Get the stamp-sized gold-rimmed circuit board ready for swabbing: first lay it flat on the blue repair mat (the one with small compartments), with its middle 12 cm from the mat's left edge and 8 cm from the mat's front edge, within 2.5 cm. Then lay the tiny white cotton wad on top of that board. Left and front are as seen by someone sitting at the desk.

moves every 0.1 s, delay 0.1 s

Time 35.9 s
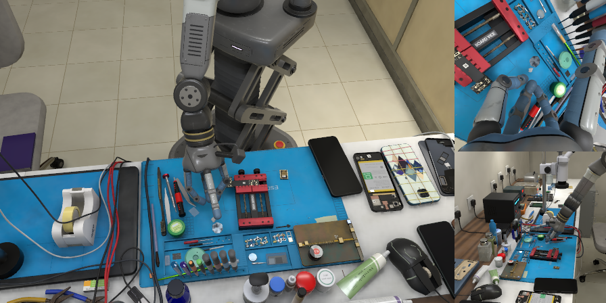C553 R493680354512585448403500477014t500487623i596500609m500514624r507500617e497577425

Rr503500497
Rr503500497
Rr503500497
Rr502500497
Rr502500497
Rr502500497
Rt500513496m500489495r502500497
Rr502500496
Rm500490496
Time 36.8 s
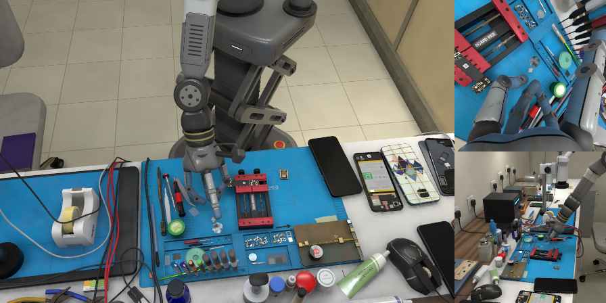C553 R493680354512585448403500477004t500492622i596500609m500510622r512500611e497577425

Rm500492497r502500496
Rm500493497r502500496
Rr502500496
Rr502500496
Rt500503498r501500496
Rr501500496
Rr501500496
Rr501500496
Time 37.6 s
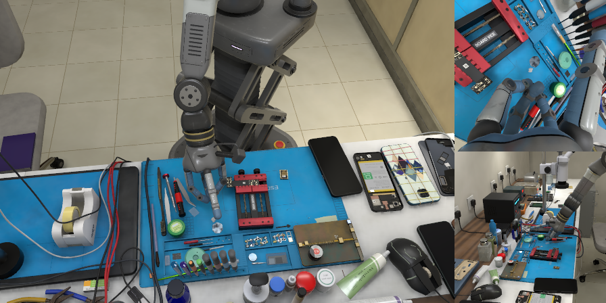C553 R493680354512585448403500477000t500496621i596500609m500506621r517500601e497577425

Rr501500496
Rr501500496
R501501498r501500496
R503507489500500499500r501500496
R504511483r501500496
R504511483r500500496
